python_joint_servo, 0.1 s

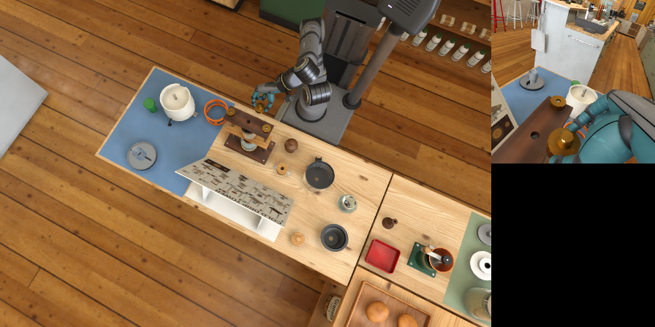R joints -42 -40 -24 103 -60 96 104, 325 -141 311, 47 0 -88, 0 -100 0, 19, tips 13 17 104, 12 60 105, 5 38 53. Torso joints 374. Base. Camera 784 72 1346, -23 -15 -96, -46 89 -3
arm.servo_j([-0.734, -0.692, -0.411, 1.793, -1.043, 1.684, 1.822])
arm.gripper.move(0.019)
arm.move_thumb(0.013, 0.017, 0.104)
arm.move_index(0.012, 0.060, 0.105)
arm.move_middle(0.005, 0.038, 0.053)
torso.move(0.374)
base.move(0.000, 0.000, 0.000)

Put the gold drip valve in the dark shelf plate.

arm.servo_j([-0.743, -0.664, -0.447, 1.777, -1.044, 1.653, 1.817])
arm.gripper.move(0.004)
arm.move_thumb(0.014, 0.031, 0.101)
arm.move_index(0.014, 0.047, 0.102)
arm.move_middle(0.005, 0.037, 0.053)
